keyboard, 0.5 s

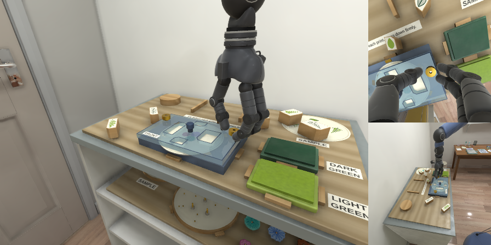R 107 203 393, 0 100 1, 54 1 -84, 31, tips 0 -28 177, 15 26 178, -15 26 178. Camera 276, -2 43 90, 100 5 0

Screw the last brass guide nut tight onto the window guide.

> a1 s3 q49 x1
